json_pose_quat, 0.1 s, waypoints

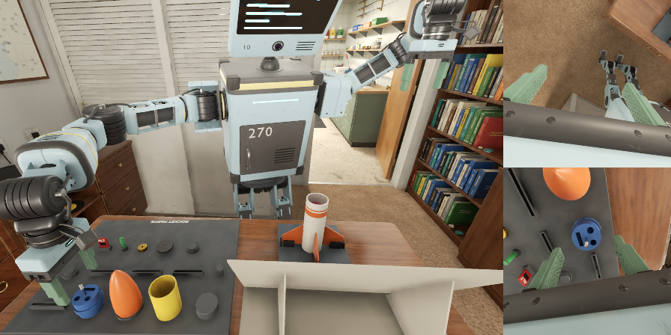R 512 -562 104, 0 0 -100, 96 -27 0, 72. L 317 392 420, 0 0 -100, 0 -100 0, 110. Base. Camera 910 -275 521, -87 20 -45, 23 97 -2
{"right": {"position": [0.512, -0.562, 0.104], "rotation": [0.001, 0.798, 0.603, -0.001], "gripper": 0.072}, "left": {"position": [0.317, 0.392, 0.420], "rotation": [0.000, 1.000, 0.000, 0.000], "gripper": 0.110}, "base": [0.000, 0.000, 0.000]}

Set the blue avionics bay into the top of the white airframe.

{"right": {"position": [0.510, -0.562, 0.090]}, "left": {"position": [0.316, 0.391, 0.421]}}
